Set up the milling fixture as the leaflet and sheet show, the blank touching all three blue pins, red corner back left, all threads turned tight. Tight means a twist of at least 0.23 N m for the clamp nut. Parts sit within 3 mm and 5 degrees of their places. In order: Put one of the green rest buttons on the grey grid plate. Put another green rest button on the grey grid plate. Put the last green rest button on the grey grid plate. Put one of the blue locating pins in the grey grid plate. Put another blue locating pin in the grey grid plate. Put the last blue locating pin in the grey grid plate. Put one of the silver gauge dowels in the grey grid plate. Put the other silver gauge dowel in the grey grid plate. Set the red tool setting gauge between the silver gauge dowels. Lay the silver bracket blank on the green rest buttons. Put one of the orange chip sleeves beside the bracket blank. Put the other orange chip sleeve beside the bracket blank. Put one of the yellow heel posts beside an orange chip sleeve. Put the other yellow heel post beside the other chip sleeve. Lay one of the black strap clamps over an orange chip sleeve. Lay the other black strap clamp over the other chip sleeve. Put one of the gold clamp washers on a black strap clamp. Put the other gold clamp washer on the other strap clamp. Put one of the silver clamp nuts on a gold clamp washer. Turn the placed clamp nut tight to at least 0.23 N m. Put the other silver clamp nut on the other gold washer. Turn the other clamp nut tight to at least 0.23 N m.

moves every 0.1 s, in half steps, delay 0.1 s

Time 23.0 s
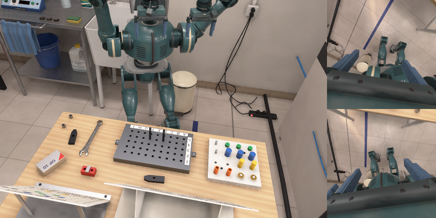C543 R493635508500600501402500480110e431605543 L552645535500600500402500480110e593616592

hold
B503501498
B510504494
B521507487
B531510481
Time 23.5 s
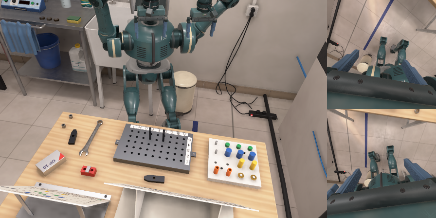C543 R494635504500600500402500482110e433605541 L552645531501600500402501482110e595616587

B541513475
B549516470
B556518466
B561519463
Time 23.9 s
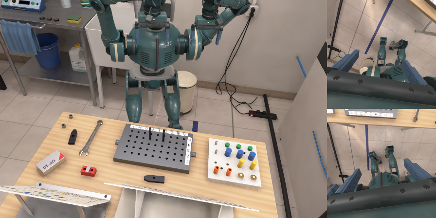C543 R495635488500600500401500489110e436605531 L556645511500600500401500489110e601616567

B563520461
B565520460
B565520460
B563520461
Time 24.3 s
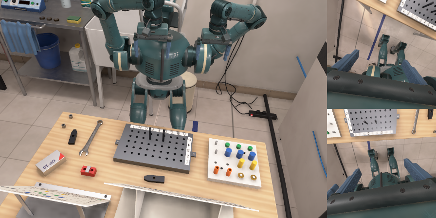C543 R496635462500600501400500501110e442605513 L559645478500600500400500501110e610616530

B558519464
B553517467
B546514471
B537512477
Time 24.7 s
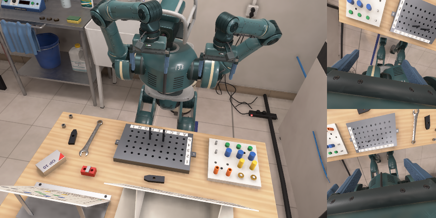C543 R494635439500600501401500511110e446605494 L558645448500600500401500511110e615616493

B528510482
B518507489
B508503495
hold
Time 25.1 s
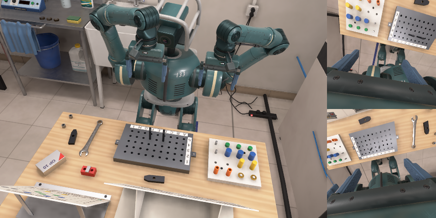C543 R493635429500600501401500516110e447605485 L557645434500600500401500516110e616616474

hold
hold
hold
hold
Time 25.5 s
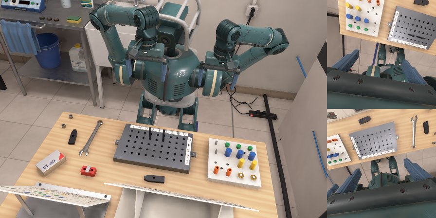C543 R492635429500600501401500516110e447605485 L557645435500600500401500516110e616616474

hold
hold
R500494500 L500494500
R500484500e500484500 L500484500e500484500
R500470500e500466500 L500470500e500468500
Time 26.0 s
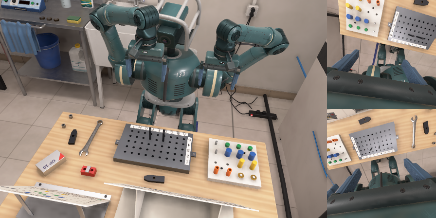C543 R492634429500600501401500516110e447605484 L557644435500600500401500516110e616616473

R500458500e500456500 L500458500e500456500
R500450500e501458498 L500450500e497456501
R500450500e504458498 L500450500e497456501
R500456500e501458498 L500456500e500458500
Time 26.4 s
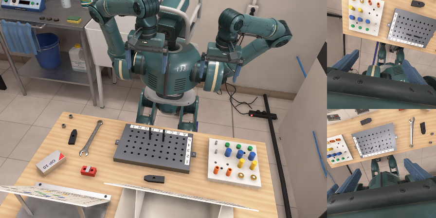C543 R492624429500600501401500516110e448597484 L557635435500600500401500516110e615608474

R500456500e500458500 L500456500e500456500
R500456500e500458500 L500456500e500456500
R500456500e500458500 L500456500e500458500
R500458500e500458500 L500458500e500458500
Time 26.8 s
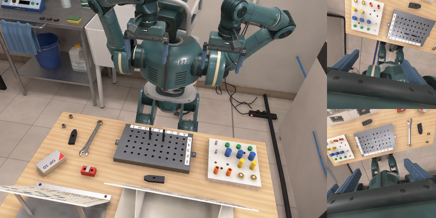C543 R492615429500600501401500516110e448588484 L557625435500600500401500516110e615598474

R500460500e500458500 L500460500e500458500
R500462500e499458502 L500462500e500458500
R500458500e500458500 L500458500e500458500
R500460500e500458500 L500460500e500460500
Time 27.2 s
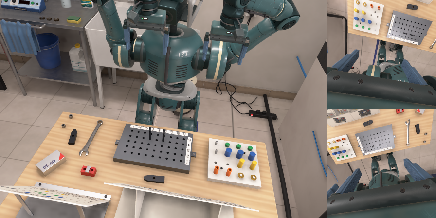C543 R492606429500600501401500516110e448579484 L557617435501600500401500516110e615589474

R500458500e500458500 L500458500e500458500
R500462500e497458501 L500462500e501460498
R500468500e496458502 L500468500e504460498
R500480500e496468502 L500480500e506472499
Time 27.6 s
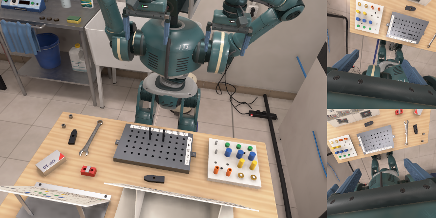C543 R492598429500600501401500516110e448570484 L557608435500600500401500516110e615580473

hold
hold
hold
hold
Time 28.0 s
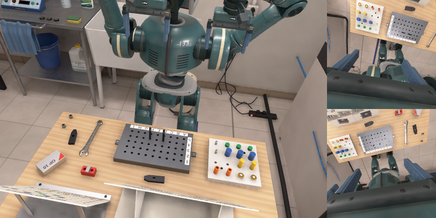C543 R492596429500600501401500516110e447566485 L557606435500600500401500516110e616577473

hold
L503500499
L515504493498496499500
L534510487497490501500
L554518479496486499500e531520514
L573528475496482499500e541528521
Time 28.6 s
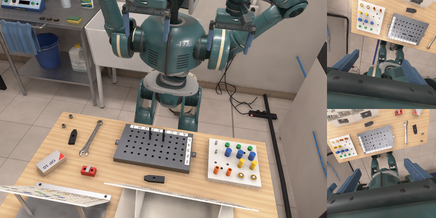C543 R492596429500600501401500516110e447566485 L560607434501600499401501513110e618578474

L587538473496480499500e551540521
L599552474498478499500e558552521
L608568475499476497500e561564521
L607584479501478498500e562576519
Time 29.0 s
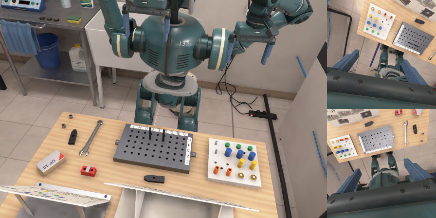C543 R492596429500600501401500516110e447566485 L578616428501600497400501499110e629587478

L596600484503482499500e560588515
L583614489506486499500e555596509
L563624493507492497500e547604499
L539630496507498497500e538610490
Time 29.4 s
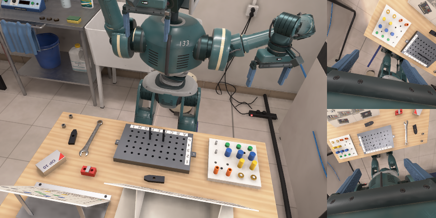C543 R493596429500600501401500516110e447566485 L598636425501600499401501485110e642605481

L516630499506506499500e526610484
L493622500504512501500e515606479
L472610498504516501500e505598475
L457600499502520501500e498592464
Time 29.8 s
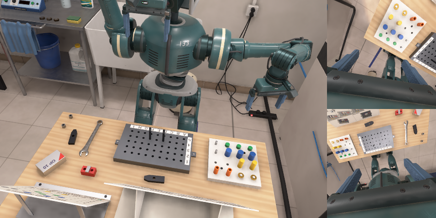C543 R493596429500600501401500516110e447566485 L602664425501600503401502489110e648629478

L448584501499522502500e491582467
L444566500497522501500e486570464
L447552500497520501500
L454540500494518501500
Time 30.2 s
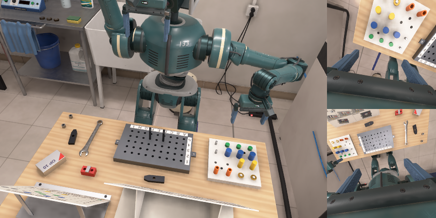C543 R492596429500600501401500516110e447566485 L592682425501600503400501504110e646647471

L464528502496514502500
L476516503497508501500
L487506501499504502500
hold
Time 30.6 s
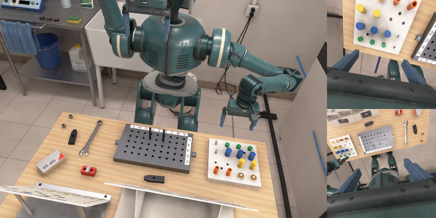C543 R492596429500600501401500516110e447566485 L584688425500600500401500515110e643656465

L500500500
hold
hold
R492516494500506500500e485504494 L500512500500500500488e505484506
R482534487499514502493e467510484 L500528500500500500460e509476511
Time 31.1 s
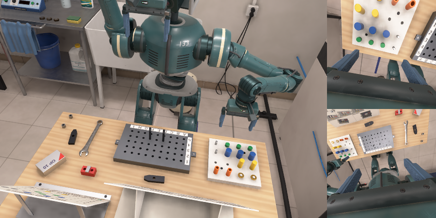C543 R492596429500600501401500516110e447566485 L583689425500600500401500515110e643656465

R470556477499522502500e451520476 L501550498e508486513
R462574471498530499488e447524478 L500566500500500500460e505500513
R457586468500536500500e444530476 L500574500500500500460
R455588466500536500494e452528479 L500570500498500499460
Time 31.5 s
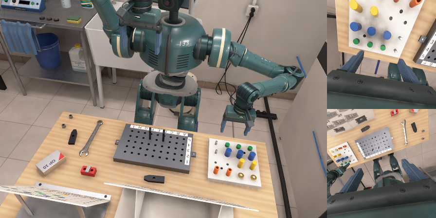C543 R486610424500600500406500534097e435571479 L583700425500600500401500515078e644654469

R456590465500536500500e454530478 L501556498498500499462
R453592465500538500495e456534476 L500538500
R453592465500538500500e462532478 L500518500
R453590465498536499495e466532479 L500506500
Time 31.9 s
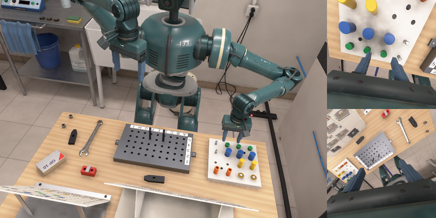C543 R477627418500600500417499556086e428576475 L583710425500600500401500515046e644656469

R455590466498536499500e467534477
R455592466500536500494e464544470
R455592466500536500500e467546470
R455592466500536500495e467552470
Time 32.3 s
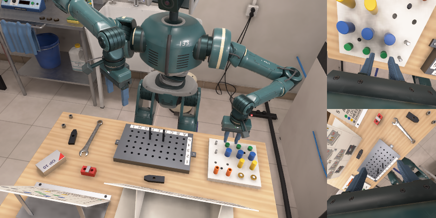C543 R468646411500600500435500576075e421584470 L583711425500600500401500515035e644656469

R455590466500538500500e466560469
R455590466500538500494e469562471
R453592465497536501500e472562473
R455594464497536501495e477562474
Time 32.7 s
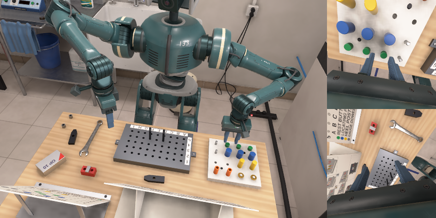C543 R458666403500600501459499591064e414596463 L583711425500600500401500515035e644656469

R456592465500536500500e480564476
R455592466500536500495e484564477
R455594466498536499500
R455592466497536501495
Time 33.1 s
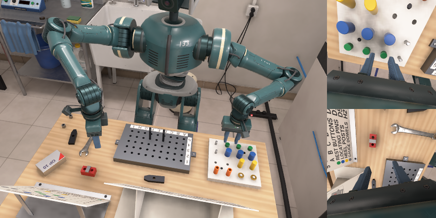C543 R447689395500600501488499599054e409613457 L583711425500600500401500515035e644656469

R458590469499534502500e500556478
R463584472500530500500 L500500500
R472568478500522500500
R481546485499514502500
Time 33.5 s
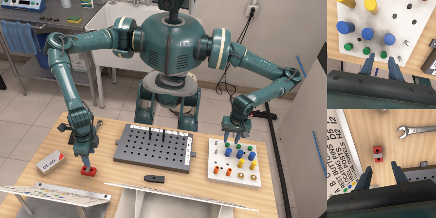C543 R440706390500600501510499600049e410622453 L583711425500600500401500515035e644656469

R492524494
R498508499498502499500
hold
R500498500500500500500
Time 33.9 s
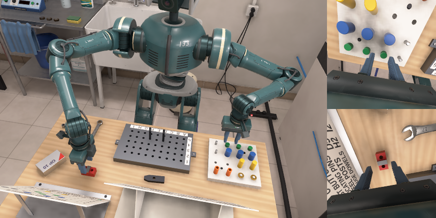C543 R437712388500600500516500599049e411626451 L583711425500600500401500515035e644656469

hold
L500502500
L493516503
L489530505
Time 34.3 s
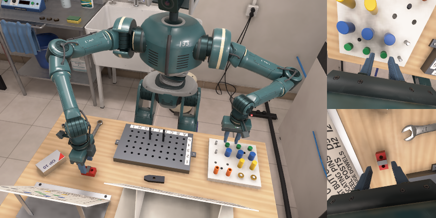C543 R437712388500600500516500599049e411626451 L583711425500600500401500515035e644656469

L491536503
L497534501
L500522500
hold
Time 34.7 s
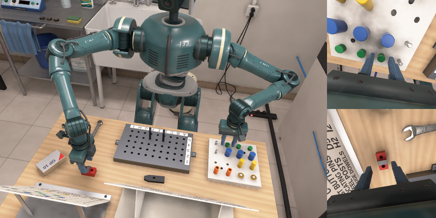C543 R437712388500600500516500599049e411626451 L582719425500600500401500515035e643660469

hold
L500500500500500500465
hold
hold
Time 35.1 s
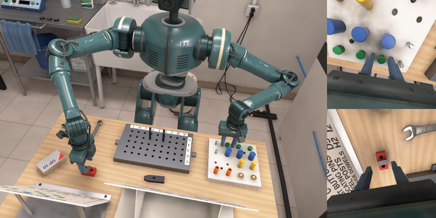C543 R437712388500600500516500599049e411626451 L582719425500600500401500515026e643660469

hold
hold
hold
L500496500
L500482500
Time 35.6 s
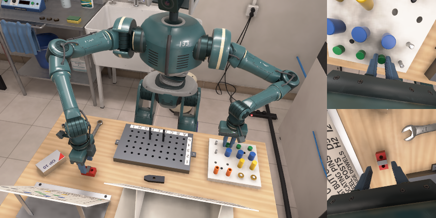C543 R437712388500600500516500599049e411626451 L582719425500600500401500515018e643660469

L497464501
L481446499
L462434498
L435436499e458540437
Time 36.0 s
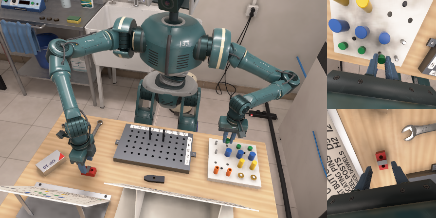C543 R437712388500600500516500599049e411626451 L578708425500600500401500515018e641662466

Re496506502 L416444498e443536414
L405454497502500501500e434518403
L399464495e426502400
L395470497e422484402
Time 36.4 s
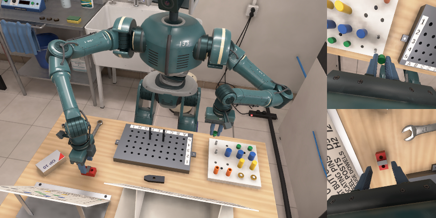C543 R437712388500600500516500599049e410627452 L561699425500600500401500515018e631666451

L395474497e417472409
L395478497e413462418
L393484496e412454427
L393490496e412448437
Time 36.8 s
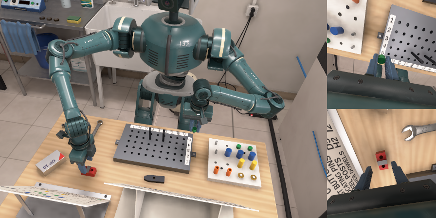C543 R437712388500600500516500599049e410627452 L536694424501600500401500515018e608658427

L393496496e408442446
L393502496e408454458
L393510496499500502500e400480469
L396524496
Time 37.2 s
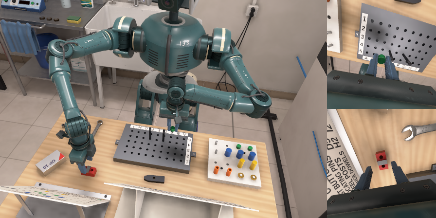C543 R437712388500600500516500599049e410627452 L516694423501600500401501515018e593650419

L402538498
L419556497
L436566497
L462562498
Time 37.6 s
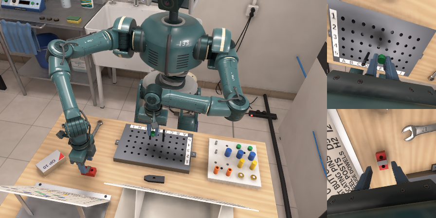C543 R437712388500600500516500599049e410627452 L497703423501600500401501515018e573652416

L484548499
L496526499
L500510500
hold
